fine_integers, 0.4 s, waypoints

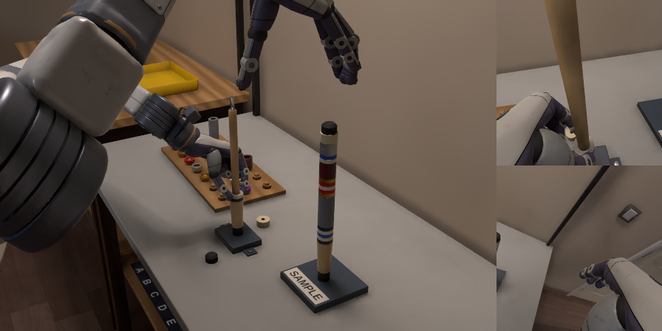R 556 -188 1226, 0 0 -100, 100 0 0, 96, tips 15 -12 123, 21 106 124, 4 106 125, -13 107 122, -28 104 102. L 544 213 859, 23 -45 -87, -89 -45 0, 12, tips 16 -27 124, 15 -63 125, 7 -45 63, -10 -43 56, -22 -42 51. Base. Camera 386 -806 1424, 16 88 -44, 98 -19 -3
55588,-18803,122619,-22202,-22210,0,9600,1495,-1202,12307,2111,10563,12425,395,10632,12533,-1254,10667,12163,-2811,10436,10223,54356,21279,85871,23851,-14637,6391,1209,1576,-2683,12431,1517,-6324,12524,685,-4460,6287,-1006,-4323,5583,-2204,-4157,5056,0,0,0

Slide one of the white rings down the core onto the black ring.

55600,-18806,122620,-22202,-22207,2,9600,1492,-1200,12307,2112,10562,12425,393,10631,12533,-1256,10666,12164,-2812,10435,10223,53310,23856,85894,23858,-14631,6384,2017,1599,-1917,12446,1510,-7191,12529,684,-4461,6382,-1012,-4281,5678,-2172,-4158,5044,-2,9,0
